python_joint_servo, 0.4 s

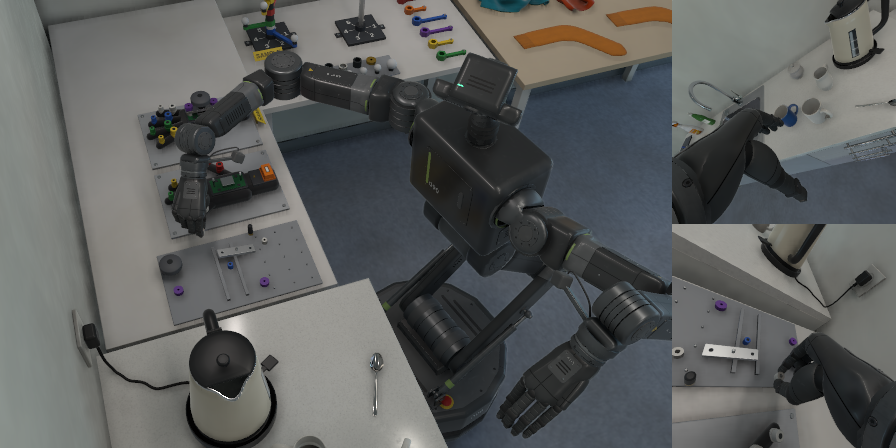R joints 92 58 -87 78 111 -57 -37, 578 -300 922, 3 4 -100, 62 78 5, 2, tips 14 34 124, 16 57 125, 7 44 67, -10 40 59, -21 39 54. L joints 33 105 11 95 105 -91 8, 353 504 1199, 0 0 -100, -100 0 0, 96, tips 15 12 123, 21 -106 124, 4 -106 125, -13 -107 122, -28 -104 102. Torso joints 242. Base. Camera 914 705 2250, -37 -50 -78, -83 55 4
right.servo_j([1.604, 1.004, -1.511, 1.367, 1.945, -0.991, -0.654])
right.gripper.move(0.002)
right.move_thumb(0.014, 0.034, 0.124)
right.move_index(0.016, 0.057, 0.125)
right.move_middle(0.007, 0.044, 0.067)
right.move_ring(-0.010, 0.040, 0.059)
right.move_little(-0.021, 0.039, 0.054)
left.servo_j([0.572, 1.833, 0.200, 1.653, 1.832, -1.582, 0.131])
left.gripper.move(0.096)
left.move_thumb(0.015, 0.012, 0.123)
left.move_index(0.021, -0.106, 0.124)
left.move_middle(0.004, -0.106, 0.125)
left.move_ring(-0.013, -0.107, 0.122)
left.move_little(-0.028, -0.104, 0.102)
torso.move(0.242)
base.move(0.000, 0.000, 0.000)

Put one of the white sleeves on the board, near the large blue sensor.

right.servo_j([1.674, 1.191, -1.479, 1.455, 2.004, -1.123, -0.710])
right.gripper.move(0.000)
right.move_thumb(0.016, 0.044, 0.121)
right.move_index(0.017, 0.047, 0.122)
right.move_middle(0.007, 0.044, 0.064)
right.move_ring(-0.010, 0.041, 0.057)
right.move_little(-0.021, 0.041, 0.051)
left.servo_j([0.574, 1.830, 0.197, 1.655, 1.830, -1.582, 0.133])
torso.move(0.243)
